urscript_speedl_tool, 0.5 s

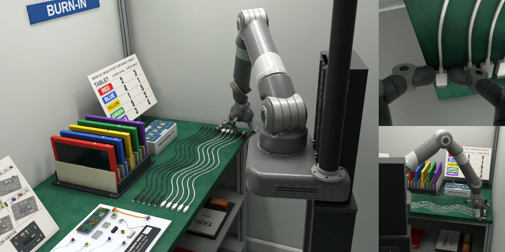R 212 847 1736, 7 97 25, -80 -9 59, 14, tips 0 -20 158, 30 123 158, 0 17 160, -30 123 158. Base. Camera 854, -2 41 91, 100 6 0

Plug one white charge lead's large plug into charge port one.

speedl(in_tool([0.004, 0.000, -0.001, -0.03, 0.01, -0.13]), a=5)
rq_move(233)
set_thumb([0.000, 0.003, -0.002])
set_index([0.000, 0.000, 0.000])
set_middle([0.000, 0.000, 0.000])
set_ring([0.000, 0.000, 0.000])
set_base([0.000, 0.000, 0.000])
